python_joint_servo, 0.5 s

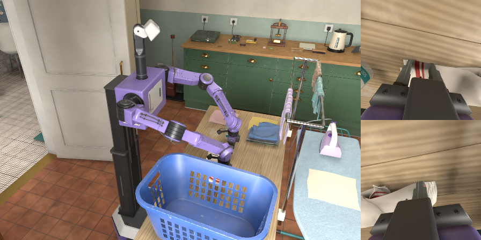R joints 87 15 51 63 -56 -63 61, 576 -134 822, 0 0 -100, -2 -100 0, 0. L joints 82 22 61 65 -64 -69 60, 575 162 822, 0 0 -100, -2 -100 0, 46. Torso joints 840. Base. Camera 760 -1436 2032, -27 80 -53, 95 31 -1
right.servo_j([1.515, 0.267, 0.896, 1.095, -0.969, -1.098, 1.067])
right.gripper.move(0.000)
left.servo_j([1.432, 0.390, 1.073, 1.130, -1.122, -1.198, 1.048])
left.gripper.move(0.046)
torso.move(0.840)
base.move(0.000, 0.000, 0.000)

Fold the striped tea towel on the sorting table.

right.servo_j([1.514, 0.245, 0.890, 1.091, -0.967, -1.094, 1.084])
right.gripper.move(0.072)
left.servo_j([1.434, 0.388, 1.068, 1.138, -1.123, -1.195, 1.057])
left.gripper.move(0.068)
